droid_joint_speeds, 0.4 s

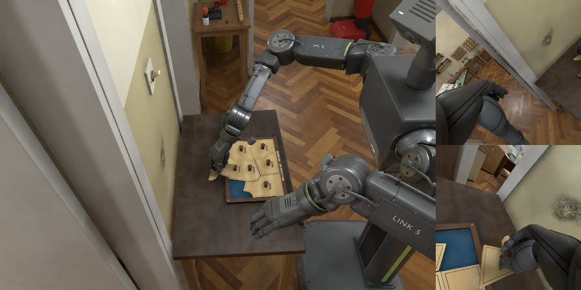R joints 88 31 -115 91 62 -32 39, 568 -63 874, -1 -1 -100, 78 63 -1, 8, tips 13 30 105, 21 50 106, 5 51 106, -8 34 53, -17 33 49. L joints 18 108 4 127 95 -67 40, 414 338 1175, 0 0 -100, -100 0 0, 81, tips 13 10 103, 18 -89 104, 3 -90 105, -11 -90 102, -24 -88 86. Torso joints 744. Base. Camera 484 696 1806, 8 -68 -73, -100 -5 -6

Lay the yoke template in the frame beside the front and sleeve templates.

[-0.37, -0.06, 0.58, -0.42, 1.62, -0.54, -2.95, 1.00, 0.000, 0.000, 0.000, 0.000, 0.000, 0.000, 0.000, 0.000, 0.000, 0.000, 0.000, 0.000, 0.000, 0.000, 0.000, 0.01, -0.01, -0.02, 0.01, -0.02, 0.00, 0.01, 0.00, 0.000, 0.000, 0.000, 0.000, 0.000, 0.000, 0.000, 0.000, 0.000, 0.000, 0.000, 0.000, 0.000, 0.000, 0.000, 0.005, 0.000, 0.000, 0.000]
